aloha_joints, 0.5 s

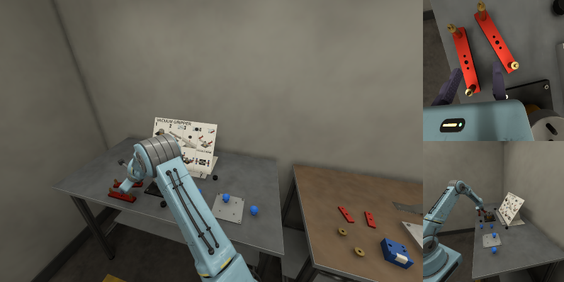R joints -3 47 0 88 56 14 88, 756 67 68, 61 21 -76, 52 -83 19, 59. Torso joints 501. Base. Camera 11 129 664, 68 -54 -50, -62 -79 0
[-0.047, 0.812, -0.002, 1.536, 0.979, 0.251, 1.530, 0.82, 0.501, 0.000, 0.000, 0.000]

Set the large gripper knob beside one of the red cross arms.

[0.020, 0.847, 0.118, 1.427, 1.051, -0.308, 1.608, 0.83, 0.501, 0.000, 0.000, 0.000]
